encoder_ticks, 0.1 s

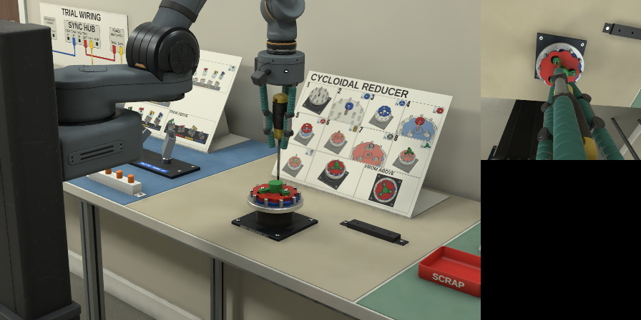R joints 33 -30 27 120 -10 38 -64, 508 -97 186, 0 0 -100, 79 -61 0, 26. Torso joints 892. Base. Camera -650 -1079 655, 69 65 -32, 69 -72 1
2418,1702,2358,3416,1933,2479,1320,26,892,0,0,2048

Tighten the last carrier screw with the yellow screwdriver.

2379,1757,2350,3441,1938,2452,1649,0,892,0,0,2048
